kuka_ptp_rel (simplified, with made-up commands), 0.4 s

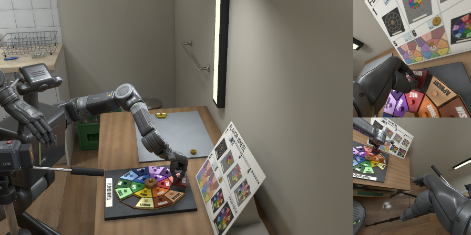R joints 165 64 -81 114 119 -115 58, 267 -276 393, -1 1 -100, 100 0 -1, 96, tips 15 -12 123, 21 106 124, 4 106 125, -13 107 122, -28 104 102. L joints 119 7 -118 69 82 -85 108, 641 88 73, 0 0 -100, -66 -75 0, 2, tips 16 -33 124, 16 -55 126, 6 -45 63, -10 -43 56, -22 -42 51. Torso joints 185. Base. Camera 1021 -1233 997, -25 87 -43, 96 28 -1

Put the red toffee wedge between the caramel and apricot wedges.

R: PTP_REL {A1 -0.05, A2 0.07, A3 0.00, A4 -0.01, A5 -0.05, A6 0.00, A7 -0.08}
L: PTP_REL {A1 -0.23, A2 -0.34, A3 0.04, A4 -0.68, A5 0.25, A6 -0.32, A7 -0.10}
L: GRIP(0.0)
